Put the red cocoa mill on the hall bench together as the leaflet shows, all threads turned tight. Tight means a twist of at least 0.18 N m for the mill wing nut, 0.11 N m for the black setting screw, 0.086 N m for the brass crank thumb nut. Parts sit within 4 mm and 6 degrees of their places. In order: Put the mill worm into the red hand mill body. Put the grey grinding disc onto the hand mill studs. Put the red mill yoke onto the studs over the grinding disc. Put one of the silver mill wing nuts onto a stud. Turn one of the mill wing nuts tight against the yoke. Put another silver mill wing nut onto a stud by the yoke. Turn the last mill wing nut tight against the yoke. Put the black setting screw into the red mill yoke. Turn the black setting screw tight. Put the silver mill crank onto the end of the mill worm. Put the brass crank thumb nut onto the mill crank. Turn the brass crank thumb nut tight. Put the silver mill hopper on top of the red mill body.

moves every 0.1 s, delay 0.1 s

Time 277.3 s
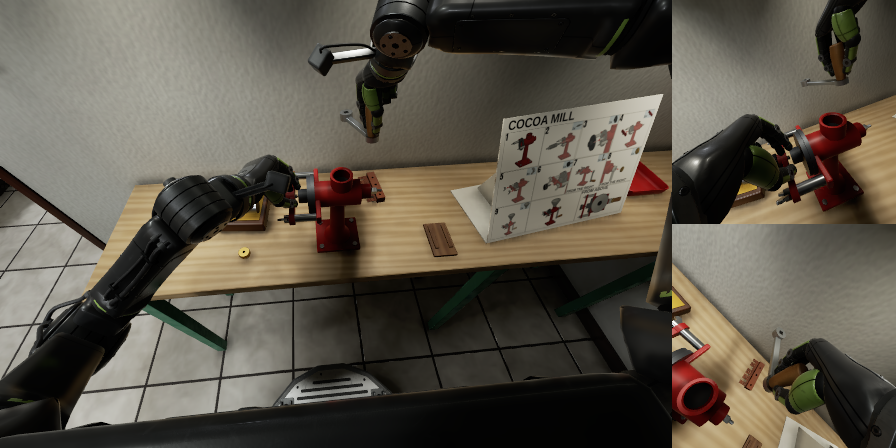C554 R518572367517598497483506598011t516534623i525562625m505559624r490543556l478542551e582513308 L478591339541588526507526404020t515471624i524436626m506436625r490460566l479461560e404601275 E495554

R509493492497518500500
R510494491496518500500
R510496490495518500500
R511497490495518501500
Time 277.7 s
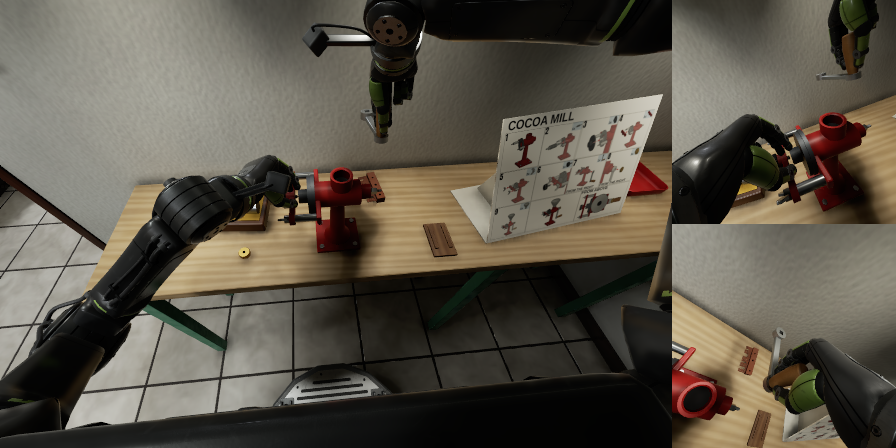C554 R522569363515598488511511599011t516534623i525562625m505559624r490543556l478542551e580511307 L478592339541588526507526404020t515471624i524436626m506436625r490460566l479461560e404601275 E495554

R511497491495518501500
R511498491495518501500i495481493m501493497e496496499
R511498490494517501500
R511498490493517501500
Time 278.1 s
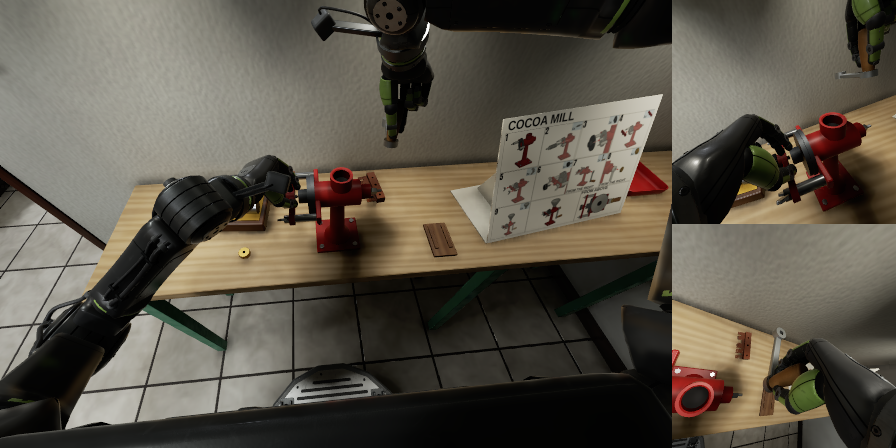C554 R527569359508597477537519591011t516534623i525562626m505559624r490543556l478542551e579510307 L477591339541588526507526404020t515471624i524436626m506436625r490460566l479461560e404601275 E495554

R511498491493517502500
R511499491492517502500
R512499491491516503500t502519493i498481492
R512499490491515504500
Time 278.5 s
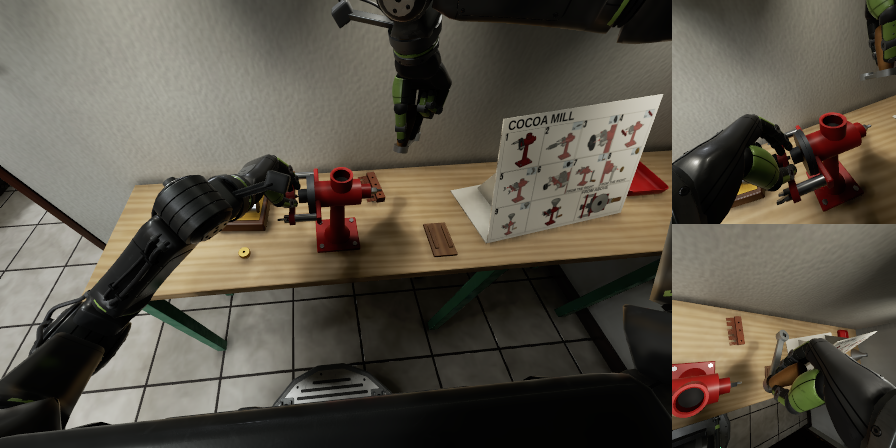C554 R531569355497594465559530575012t517534623i523563626m506559624r490543556l478542551e580510307 L478591339541588526507526404020t515471624i524436626m506436625r490460566l479461560e404601275 E495554

R512499490490515505500
R511500490490514505500
R512500491490514506500
R511500492490513508500
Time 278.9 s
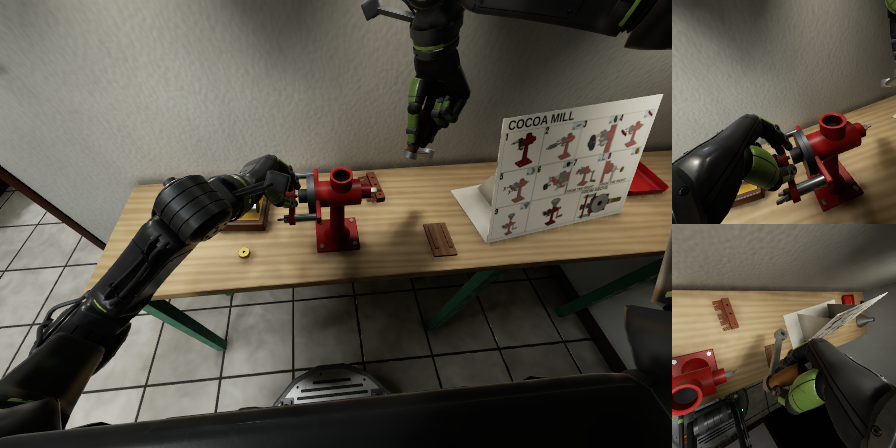C554 R536569351481587454571545555012t516534623i524562626m506559624r490543556l478542551e584513307 L478591339541588526507526404020t515471624i524436626m506436625r490460566l479461560e404601275 E495554

R511501492490512510500
R510501492490511512500e516509495
R509501492491510513500
R509501492492509513500
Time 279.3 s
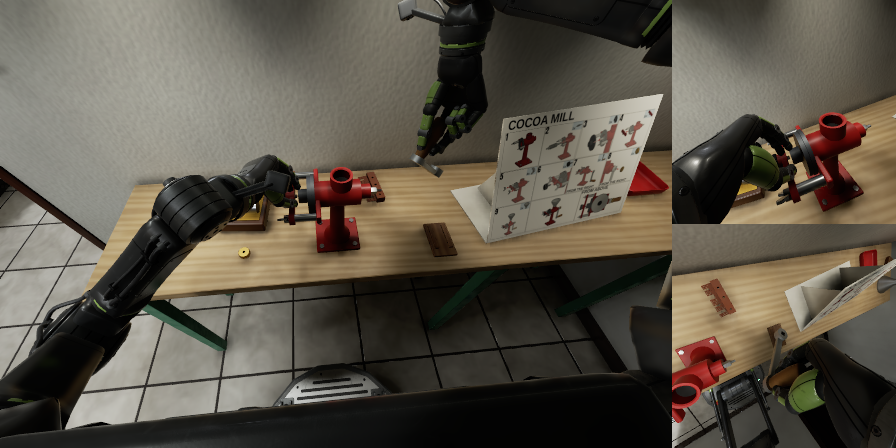C554 R540569347459574447571563533012t516534623i524562626m506559624r490543556l478542551e591517305 L477591339541588526507526404020t515471624i524436626m506436625r490460566l479461560e404601275 E495554

R508502493493509514500
R507501494494509515500
R507501494496508516500t501518493m500494497
R506501494498508517500
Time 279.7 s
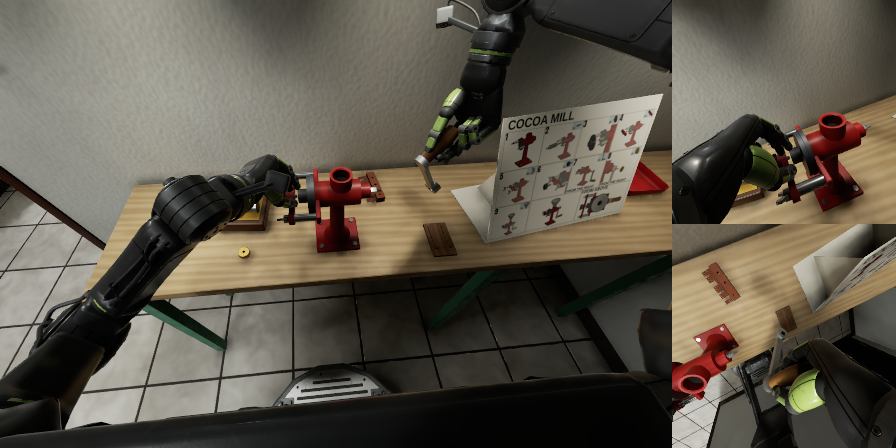C554 R542570344437557447558580516012t516534623i524562626m506559624r490543556l478542551e600523301 L477591339541588526507526404020t515471624i524436626m506436625r490460566l479461560e404601275 E495554

R504502494500508517500
R503502495501507517500
R503502496502507517500
R503502496503507517500
